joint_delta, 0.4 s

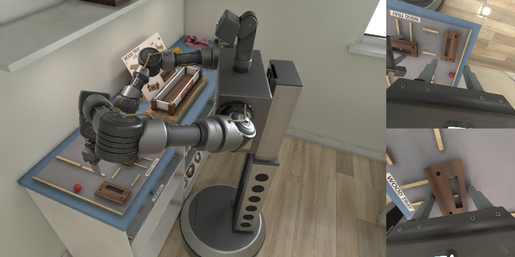R joints 94 -14 -116 71 -65 12 -76, 506 66 28, 0 0 -100, 96 -29 0, 84. L joints 118 35 -118 103 -73 19 138, 527 287 193, 0 0 -100, 30 95 0, 62. Torso joints 725. Base. Camera 168 876 948, 4 -74 -67, -100 -9 3

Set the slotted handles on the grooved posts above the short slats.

R500499500498500501499474 B500500500
